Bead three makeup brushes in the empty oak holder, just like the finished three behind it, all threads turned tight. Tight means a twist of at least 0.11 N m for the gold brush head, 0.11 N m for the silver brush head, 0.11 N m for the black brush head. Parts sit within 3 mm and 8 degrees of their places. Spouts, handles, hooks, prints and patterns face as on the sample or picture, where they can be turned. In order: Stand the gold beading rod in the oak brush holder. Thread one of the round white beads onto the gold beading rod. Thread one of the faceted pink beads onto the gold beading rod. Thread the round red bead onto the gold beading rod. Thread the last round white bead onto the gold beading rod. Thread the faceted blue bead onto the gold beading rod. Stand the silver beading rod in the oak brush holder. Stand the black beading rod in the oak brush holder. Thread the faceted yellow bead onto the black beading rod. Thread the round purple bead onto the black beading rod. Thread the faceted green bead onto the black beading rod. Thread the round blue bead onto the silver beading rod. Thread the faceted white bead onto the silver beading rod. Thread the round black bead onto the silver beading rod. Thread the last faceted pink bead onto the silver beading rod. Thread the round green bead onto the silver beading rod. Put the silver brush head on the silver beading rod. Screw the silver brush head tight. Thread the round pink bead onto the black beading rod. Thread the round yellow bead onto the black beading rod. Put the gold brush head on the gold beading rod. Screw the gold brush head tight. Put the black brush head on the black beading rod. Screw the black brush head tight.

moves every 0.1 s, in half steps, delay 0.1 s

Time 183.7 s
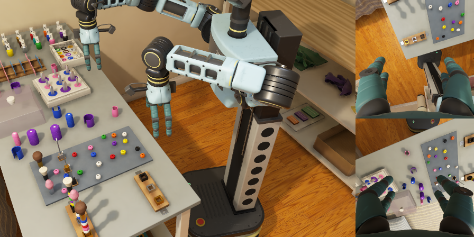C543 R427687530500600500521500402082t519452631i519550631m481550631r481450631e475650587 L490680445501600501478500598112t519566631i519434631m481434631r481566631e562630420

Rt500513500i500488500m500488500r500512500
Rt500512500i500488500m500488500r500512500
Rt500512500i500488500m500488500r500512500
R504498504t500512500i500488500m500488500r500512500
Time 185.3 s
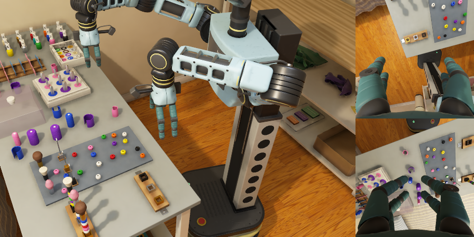C543 R427686526500600500526500403025t519479631i519520631m481520631r481480631e473650586 L494680444501600501473500596112t519566631i519434631m481434631r481566631e566630422

B497485542
B496483548
B495481554
B495479560
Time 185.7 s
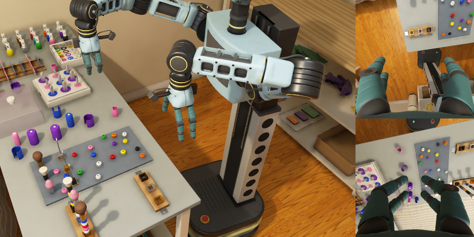C543 R429686514500600500539500408025t519479631i519520631m481520631r481480631e467650580 L507680442501600501461500592112t519566631i519434631m481434631r481566631e580630429

B495477565
B495475569
B494474573
B494473577
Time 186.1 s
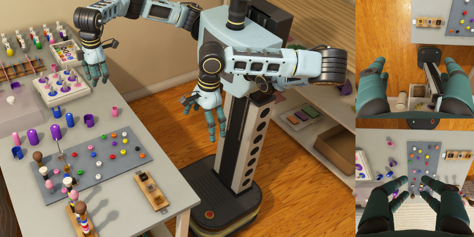C543 R436686497500600500556500417025t519479631i519520631m481520631r481480631e460650570 L526680441500600501443499582112t519566631i519434631m481434631r481566631e600630443

B494472580
B494471582
B494471583
B494470584
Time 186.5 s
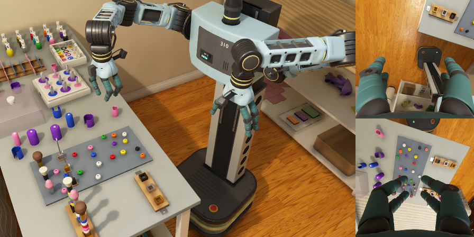C543 R448686479500600500575500433025t519479631i519520631m481520631r481480631e454650555 L549680446500600501425499566112t519566631i519434631m481434631r481566631e620630465

B494470584
B494470584
B494471582
B494471581
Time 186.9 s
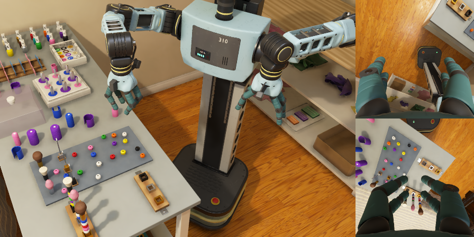C543 R464686463500600500589500454025t519479631i519520631m481520631r481480631e451650538 L570680457500600501411500545112t519566631i519434631m481434631r481566631e634630493

B494472579
B494473576
B495475572
B495476568
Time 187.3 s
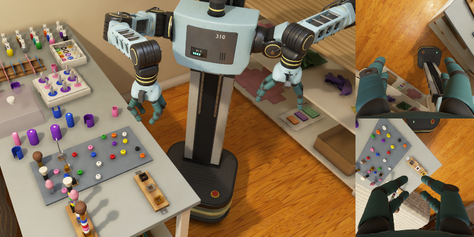C543 R481686454500600500596500474025t519479631i519520631m481520631r481480631e453650523 L586680470500600501403500526112t519566631i519434631m481434631r481566631e641630522

B495478563
B495479558
B496481553
B496484547
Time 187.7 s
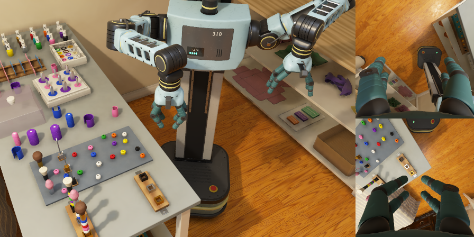C543 R499686448500600500600500495025t519479631i519520631m481520631r481480631e457650511 L598680486500600501400500504112t519566631i519434631m481434631r481566631e642630547

B497486540
B497488533
B497491526
B498494519
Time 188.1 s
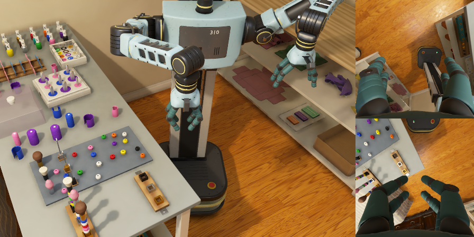C543 R509686446500600500600500506025t519479631i519520631m481520631r481480631e460650503 L603680496500600501400500493112t519566631i519434631m481434631r481566631e639630562

B499496512
hold
hold
hold
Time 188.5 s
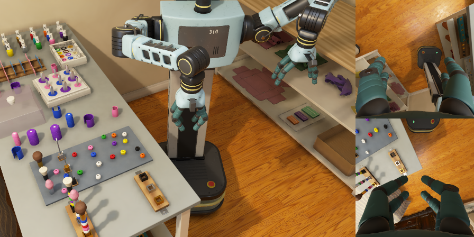C543 R512686446500600500600500509025t519479631i519520631m481520631r481480631e462650501 L605680498500600501401500490112t519566631i519434631m481434631r481566631e638630567

hold
hold
hold
R504502504500498496500
R518508504502490488500
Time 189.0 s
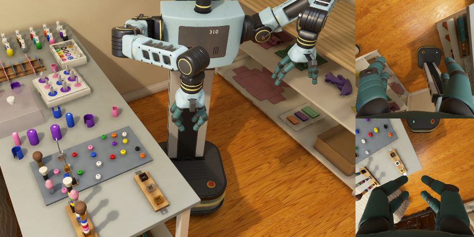C543 R512686446500600500600500509025t519479631i519520631m481520631r481480631e462650501 L605680498500600501401500490112t519566631i519434631m481434631r481566631e638630567

R540516507503480474500
R566522512503472458500
R590522516504464442500e484536492
R609512521500458424500e478542491
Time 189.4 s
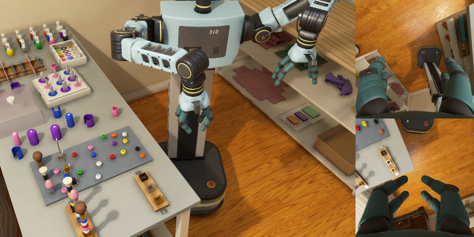C543 R519689447513599502597487519025t519479631i519521631m481521631r481479631e461653500 L605680498500600501401500490112t519566631i519434631m481434631r481566631e638630567

R621492525496458408500e472552491
R625464525493462392500e468568491
R616430517487474380500e464580493
R592396500481490371500e456588501
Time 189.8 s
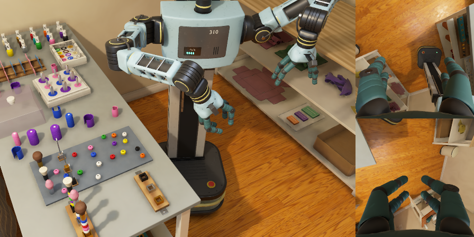C543 R541688451559580511570442542025t519479631i519521631m481521631r481479631e456662499 L605680498499600501401500490112t519566631i519434631m481434631r481566631e638630567

R551368473478512367500e452592507
R500354440478538369500e446594517
R439362404481564379500e443596524
R379390373491586396500e443598534
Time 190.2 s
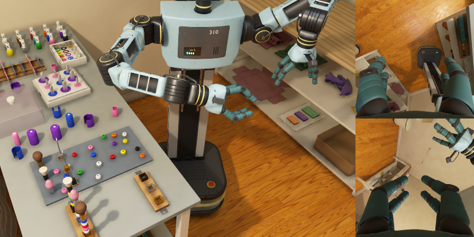C543 R555666448599516502513415552025t519479631i519521631m481521631r481479631e448677500 L605680498499600501401500490112t519566631i519434631m481434631r481566631e638630567

R326440353504604418500e445598543
R286500348520616445500
R258566361537620471500e442584560
R241622389552618497500e442572566
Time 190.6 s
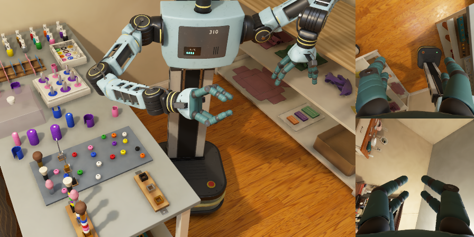C543 R528651422578467447498414551025t519479631i519521631m481521631r481479631e437692507 L605680498499600501401499490112t519566631i519434631m481434631r481566631e638630567

R232668427567608524500e440554570
R225690471579596542500e438536572
R223692517587582556500e438518572
R226676559592570563500e440500570
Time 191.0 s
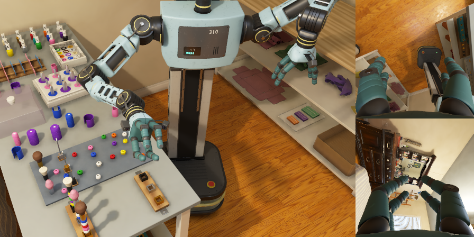C543 R480678405527498404528404509025t519479631i519521631m481521631r481479631e426702520 L604680498499600501401499490112t519566631i519434631m481434631r481566631e638630567

R241648595594558563500e442484566
R263612624594546559500e448472559
R292580638591536552500e455466551
R328550643585528544500e463464543
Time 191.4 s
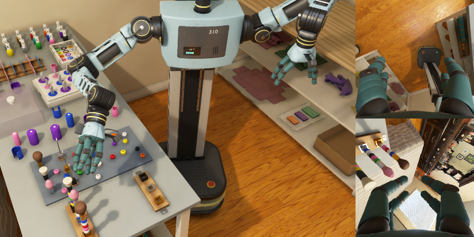C543 R432707419482552416552433447025t519479631i519521631m481521631r481479631e414700533 L604680498499600501401500490112t519566631i519434631m481434631r481566631e638630567

R362528638577522534500e471464535
R395510625567516526500e479468525
R421500606555512520500e485476520
R446494585544508513500
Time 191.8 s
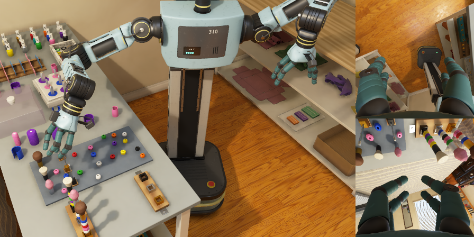C543 R405714444458576451554478419025t519479631i519521631m481521631r481479631e408693541 L604680498500600501401500490112t519566631i519434631m481434631r481566631e638630567

R464492559530506509500
R481494534518504504500
hold
hold
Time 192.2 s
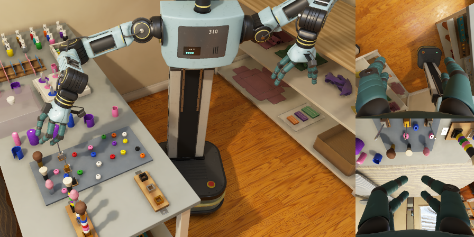C543 R397714455451582469551498414025t519479631i519521631m481521631r481479631e406689544 L604680498500600501401500490112t519566631i519434631m481434631r481566631e638630567

hold
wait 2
R502498504
R504498504
hold
